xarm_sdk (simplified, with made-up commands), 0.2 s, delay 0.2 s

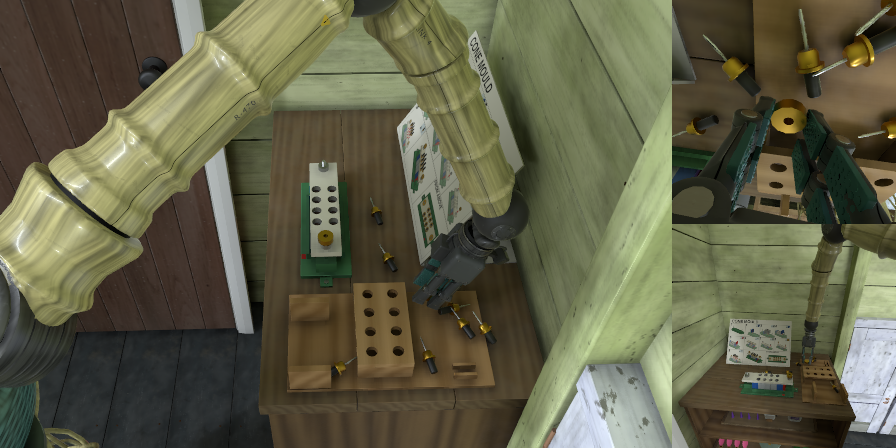R 572 -583 884, -8 37 -93, -98 -19 1, 29. Base. Camera -162 -662 1852, 63 22 -74, 33 -94 0
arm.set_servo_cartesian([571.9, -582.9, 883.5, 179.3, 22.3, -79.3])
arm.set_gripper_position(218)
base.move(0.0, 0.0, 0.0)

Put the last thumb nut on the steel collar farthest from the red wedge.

arm.set_servo_cartesian([614.4, -514.3, 940.1, 179.1, 22.1, -79.3])
arm.set_gripper_position(145)
